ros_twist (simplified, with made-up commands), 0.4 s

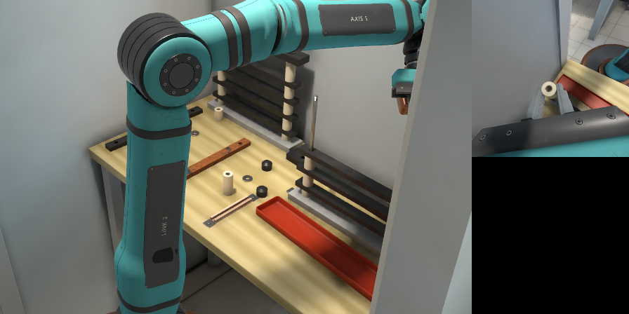R 544 -251 318, -49 -46 -74, -69 72 0, 24. Camera -393 -704 945, 57 59 -57, 72 -69 0

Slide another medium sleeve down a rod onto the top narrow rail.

twist: {linear: {x: -0.001, y: 0.001, z: -0.150}, angular: {x: 0.00, y: 0.00, z: 0.00}}
gripper: {position: 0.001}
